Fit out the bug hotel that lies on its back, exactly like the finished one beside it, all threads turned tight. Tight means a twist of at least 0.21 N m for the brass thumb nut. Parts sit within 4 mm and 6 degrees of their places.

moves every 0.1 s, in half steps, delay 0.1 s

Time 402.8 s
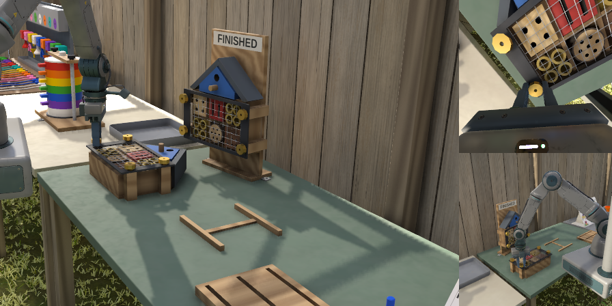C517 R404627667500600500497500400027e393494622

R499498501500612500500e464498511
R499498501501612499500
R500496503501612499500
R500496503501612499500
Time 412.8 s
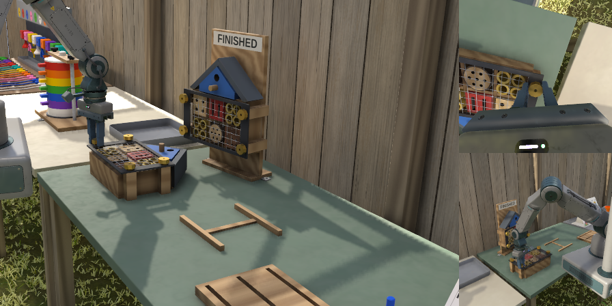C517 R404628667499600500425500566032e361501632

R500500497500494497500
R499502499499466499500
R499502499499432499500
R501500499500408500500
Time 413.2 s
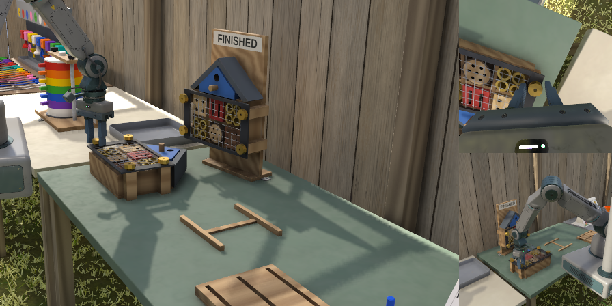C517 R404628667500600500414500552039e362500632

R501500499500394500500
R500500500499390501500
R500500500497390500500
R500498500500390500500
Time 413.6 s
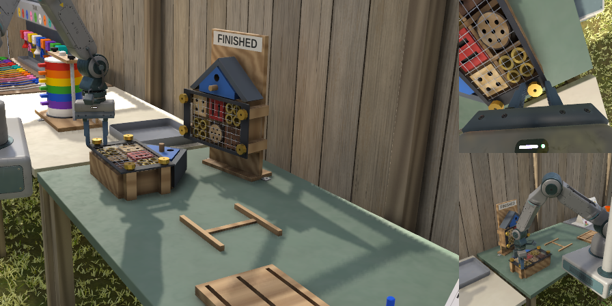C517 R404628667500600500403500477039e370497629

R499500499500388500500
R501500499500388500500
R500500500499390501500
R500500500499390501500
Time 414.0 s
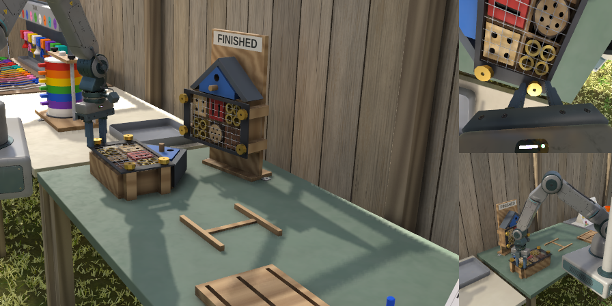C517 R404628667500600500452500413039e379495626

R500500500500390500500
R500500500500390500500
R500500497500390500500
R500500497500390500500
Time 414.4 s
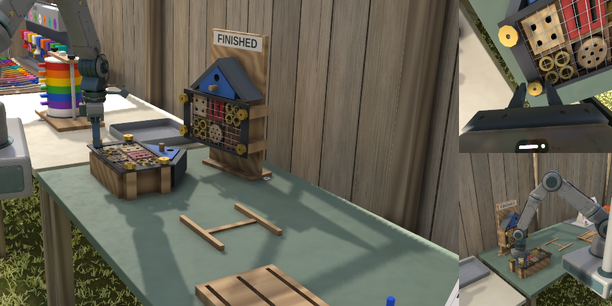C517 R404628667500600500531500405039e388494623

R499500499500390500500
R500500500499388499500
R500500500499390499500
R500500500499402501500
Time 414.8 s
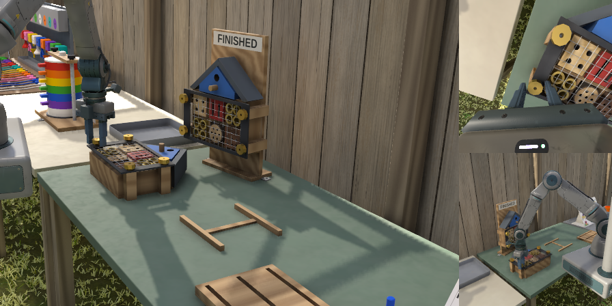C517 R404627667500600500591500459039e396495620

R500500500499418501500
R500500500500450500500
hold
R499500499
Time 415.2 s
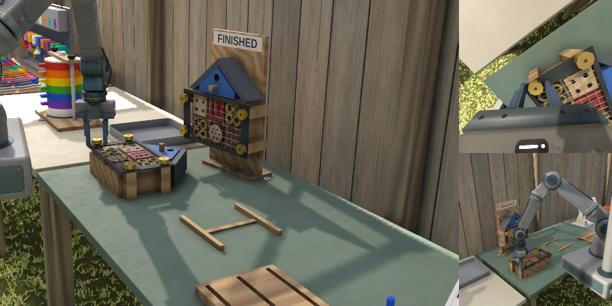C517 R404628667500600500600500507039e403496618

hold
R500500500500500500481
hold
hold
hold
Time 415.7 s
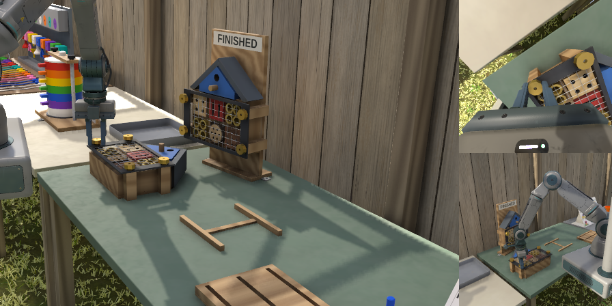C517 R404628667500600500600500507027e403496618

R499500499500506500500
R499500499500538500500
R500500500500574500490
R500500500500598500500
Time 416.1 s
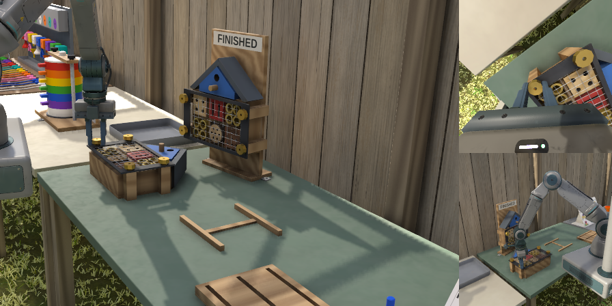C517 R404628667500600500600500496027e401496619

R500500500500612500500
R501500499500618500500
R501500499501618499500
R501498499501618499500e464498511
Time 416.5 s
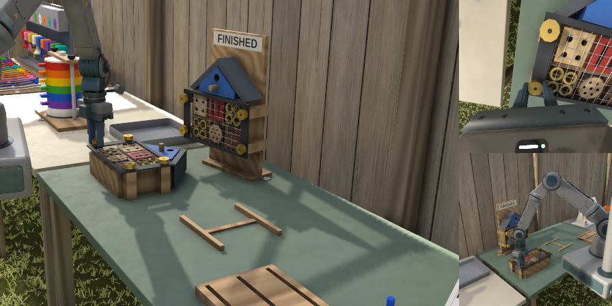C517 R403628667500600500567500426027e393495622

R503498497501620499500
R503498497503620500500
R503498497501614499500
R504498496501582499500
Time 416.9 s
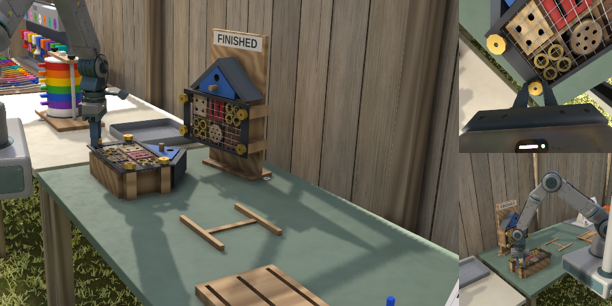C517 R403628668499600500486500401027e385495625

R504498496501550499500
R503498494501534499500
R503498494501530499500
R503498494501528499500
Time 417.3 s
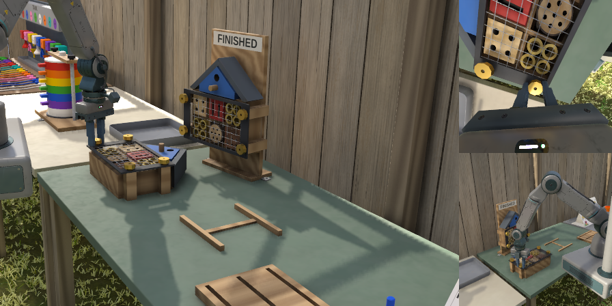C517 R403628668500600500443500418027e380495626

R504498496501528499500
R504498496501522499500
R504498496501514499500
R503498494501510499500
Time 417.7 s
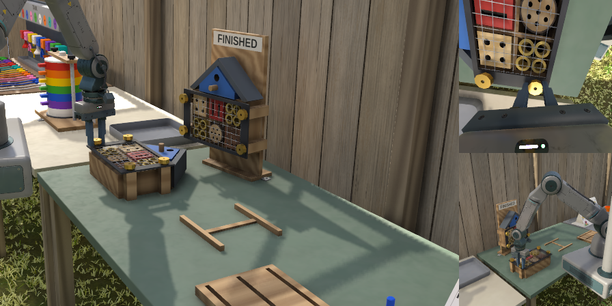C517 R403628668500600500428500430027e378495627

R503498494501510499500
R503498494501510499500
R504498496501510499500
R504498496501518499500
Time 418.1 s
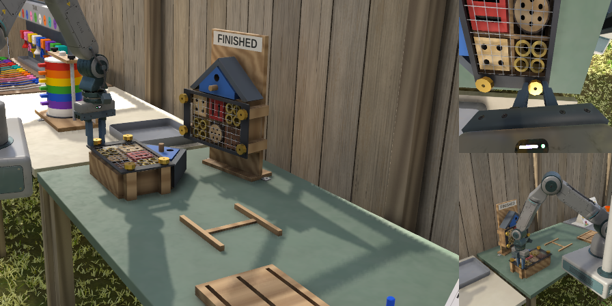C517 R403628668500600500423500436027e377496627

R504498496501526499500
R504498496501530499500
R504498496501530499500
R503498494501530499500
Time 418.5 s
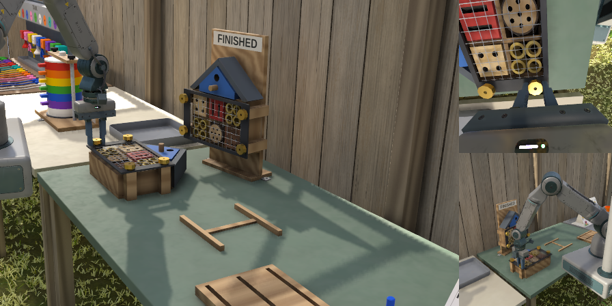C517 R403628668500600500413500450027e375496628

R503498494499528499500
R501500499500500500500
hold
hold
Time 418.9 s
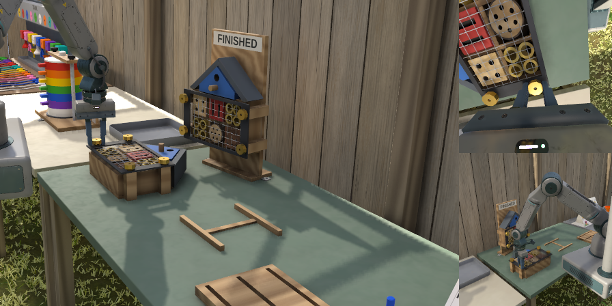C517 R403628668499600501407500463027e374496628

hold
hold
R501500499500500500500
R501500499500510500500
R501500499500522500500
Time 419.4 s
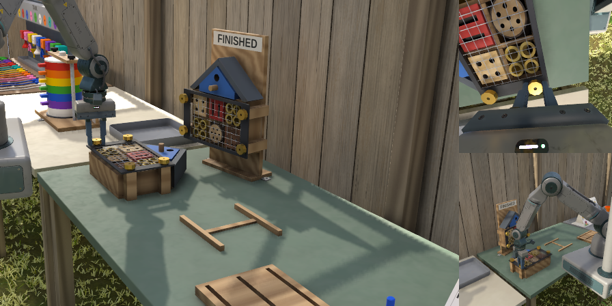C517 R403628668499600501408500461027e374496628

R501500499500528500500
R501498499500530500500
R501498499500532500500
R500498500500532500500
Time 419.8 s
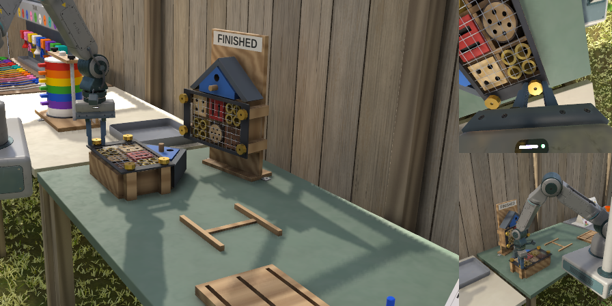C517 R403628668499600501403499477027e372497629

R500498500500522500500
hold
hold
hold
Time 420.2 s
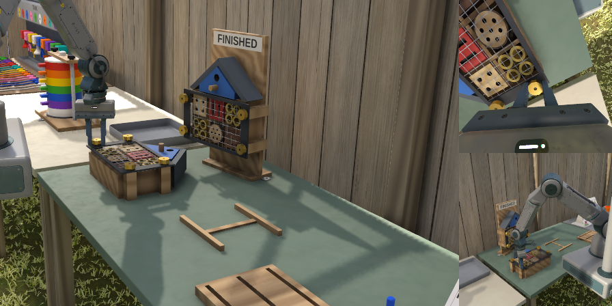C517 R403628668499600501401499489027e371497629

hold
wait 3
R500496500501502499513
hold
hold
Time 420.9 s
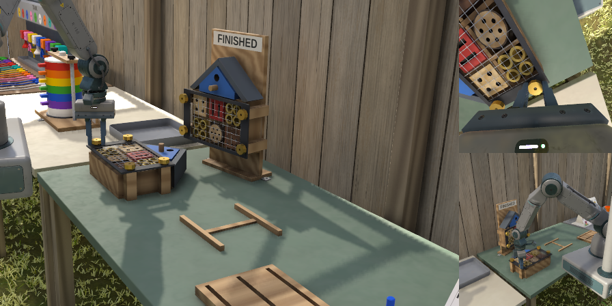C517 R404628668500600501400500490039e371497629

R500500497
R500496497
R500486500
R500468500
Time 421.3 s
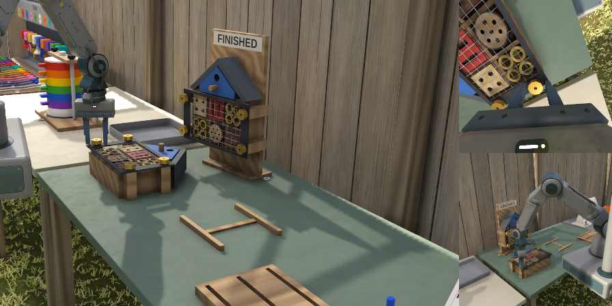C517 R404627668500600501400500491040e370497629

R500448500
R497428494
R495412486
R491412475499502501540
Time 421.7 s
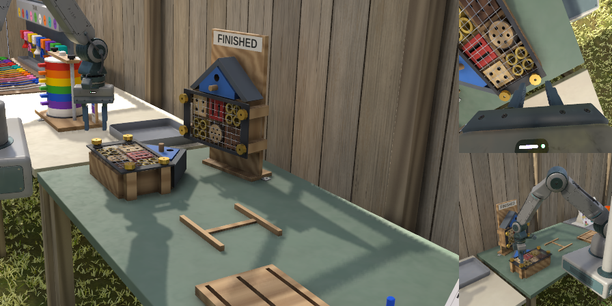C517 R403614667500600501400500491040e367490624

R488422463
R488438460
R488454463
R490468471
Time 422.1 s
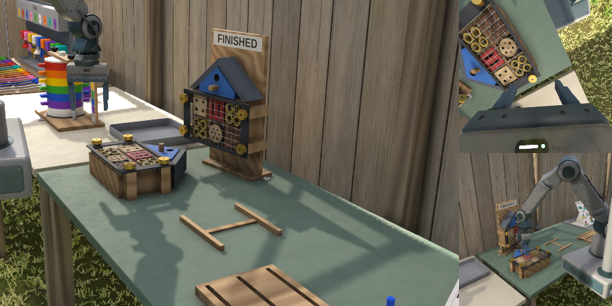C517 R401599659499600501400500492080e363479612

R493482480
R496490490
R499496496
hold
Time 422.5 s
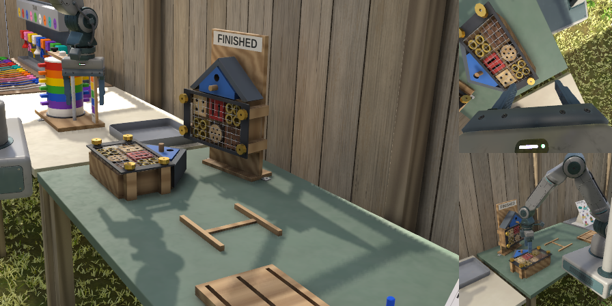C517 R399595656499600501400500492080e362475606

hold
hold
hold
R500502500
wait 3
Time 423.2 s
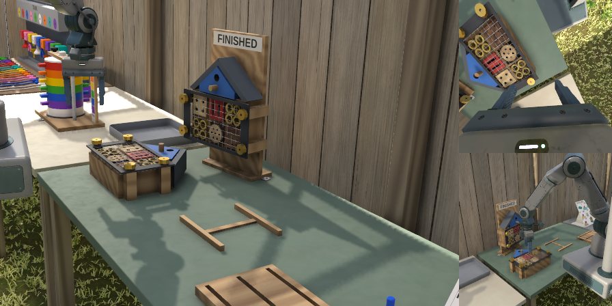C517 R399595656499600501400499492080e362475606

hold
hold
hold
hold
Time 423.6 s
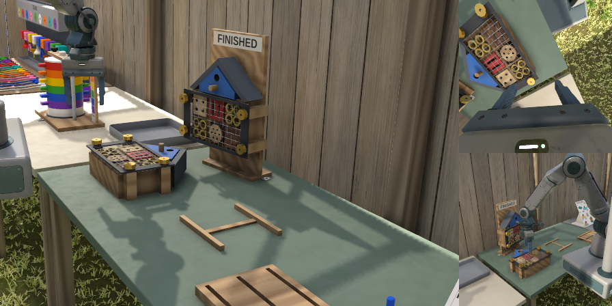C517 R399595656499600501400499492080e362475606

hold
hold
hold
hold
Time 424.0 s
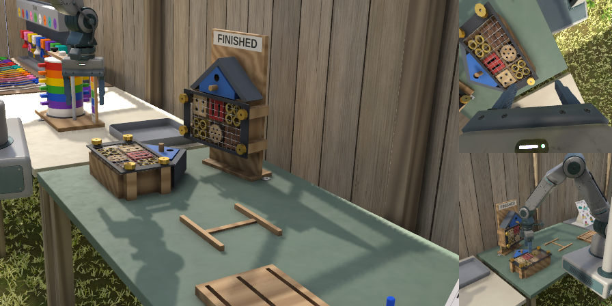C517 R399595656499600501400499492080e362475606

done
